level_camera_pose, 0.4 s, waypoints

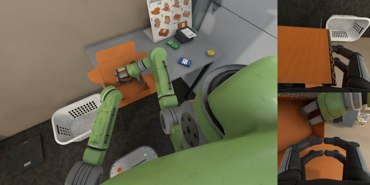R -115 580 421, -81 58 -14, -52 -80 -31, 1, tips 18 -10 128, 18 7 128, -18 9 127, -18 -8 127. L -170 705 354, -21 90 38, -87 0 -48, 6, tips 19 13 128, 18 -9 121, -18 -9 129, -18 12 128. Base. Camera 1518, 0 86 51, 100 0 0
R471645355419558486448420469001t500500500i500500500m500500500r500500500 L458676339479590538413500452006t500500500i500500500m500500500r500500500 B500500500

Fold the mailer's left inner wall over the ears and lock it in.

R471645355420558486448420469000t501509495i500486490m500486491r500514491 L460677338479590537414500449000t500498499i500509491m501507496r501488494
